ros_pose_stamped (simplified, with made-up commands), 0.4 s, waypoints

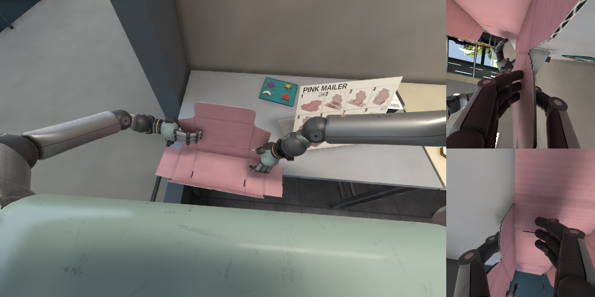R 431 -119 47, 16 34 -93, -98 0 -17, 50, tips 0 -35 145, 23 33 146, 0 33 147, -23 33 146. L 491 133 136, -3 -98 -18, 99 0 -16, 0, tips 0 11 144, 23 -3 144, 0 -4 146, -23 -5 146. Base. Head 4 62. Camera 117 4 726, 47 4 -88, 7 -100 0
right_pose: {position: {x: 0.4308, y: -0.1190, z: 0.0472}, orientation: {x: -0.706, y: 0.682, z: 0.060, w: 0.181}}
right_gripper: {position: 0.0502}
right_thumb: {thumb_x: 0.0000, thumb_y: -0.0351, thumb_z: 0.1448}
right_index: {index_x: 0.0230, index_y: 0.0327, index_z: 0.1464}
right_middle: {middle_x: 0.0000, middle_y: 0.0328, middle_z: 0.1465}
right_ring: {ring_x: -0.0230, ring_y: 0.0328, ring_z: 0.1463}
left_pose: {position: {x: 0.4906, y: 0.1326, z: 0.1361}, orientation: {x: 0.505, y: 0.579, z: -0.493, w: 0.408}}
left_gripper: {position: 0.0000}
left_thumb: {thumb_x: 0.0000, thumb_y: 0.0106, thumb_z: 0.1442}
left_index: {index_x: 0.0230, index_y: -0.0032, index_z: 0.1444}
left_middle: {middle_x: 0.0000, middle_y: -0.0042, middle_z: 0.1460}
left_ring: {ring_x: -0.0230, ring_y: -0.0053, ring_z: 0.1463}
base: {forward: 0.0000, left: 0.0000, turn_left: 0.000}
head: {pan: 0.074, tilt: 1.081}

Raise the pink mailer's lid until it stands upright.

right_pose: {position: {x: 0.4323, y: -0.0702, z: 0.0429}, orientation: {x: -0.716, y: 0.679, z: -0.073, w: 0.145}}
right_gripper: {position: 0.0496}
right_thumb: {thumb_x: 0.0000, thumb_y: -0.0340, thumb_z: 0.1450}
right_index: {index_x: 0.0230, index_y: 0.0328, index_z: 0.1463}
right_middle: {middle_x: 0.0000, middle_y: 0.0329, middle_z: 0.1465}
right_ring: {ring_x: -0.0230, ring_y: 0.0326, ring_z: 0.1466}
left_pose: {position: {x: 0.4885, y: 0.1359, z: 0.1231}, orientation: {x: 0.501, y: 0.591, z: -0.491, w: 0.398}}
left_thumb: {thumb_x: 0.0000, thumb_y: -0.0151, thumb_z: 0.1293}
left_index: {index_x: 0.0230, index_y: 0.0040, index_z: 0.1413}
left_middle: {middle_x: 0.0000, middle_y: 0.0090, middle_z: 0.1398}
left_ring: {ring_x: -0.0230, ring_y: 0.0097, ring_z: 0.1393}
base: {forward: 0.0000, left: 0.0002, turn_left: 0.000}
head: {pan: 0.075, tilt: 1.080}
